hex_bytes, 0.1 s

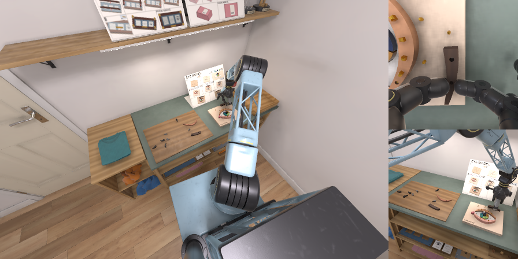R 298 857 942, 2 100 -2, -37 3 93, 6, tips 0 -18 158, 30 95 176, 0 11 161, -30 95 176. Camera 904, 0 81 59, 100 0 0

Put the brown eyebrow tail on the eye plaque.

803800819800800800FFF800800800800800800800800800800800800
